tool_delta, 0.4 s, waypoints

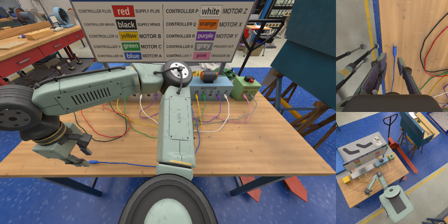R -297 397 158, -1 100 0, 1 0 100, 28. Base. Head 0 46. Camera 477, 0 72 69, 100 0 0

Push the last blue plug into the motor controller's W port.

R500503512500501500500 B500500500 E501500
